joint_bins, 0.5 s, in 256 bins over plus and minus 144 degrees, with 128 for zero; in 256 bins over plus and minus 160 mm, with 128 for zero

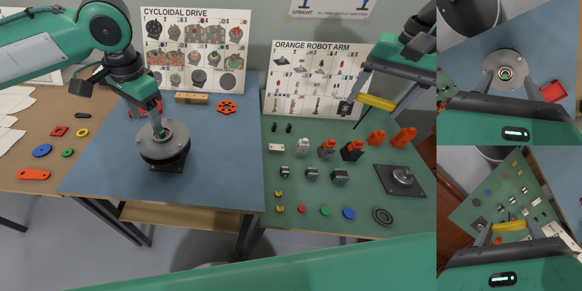R joints 122 76 -94 124 -68 108 -87, 408 -376 237, 1 1 -100, 67 74 1, 71. L joints 97 36 -79 114 101 -101 35, 491 113 176, 0 -1 -100, 71 71 0, 70. Torso joints 505. Base. Camera 130 -12 491, 63 -9 -77, -14 -99 0

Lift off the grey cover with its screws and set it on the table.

128 128 128 128 128 128 128 142 129 126 126 127 128 129 90 161 128 128 128 128
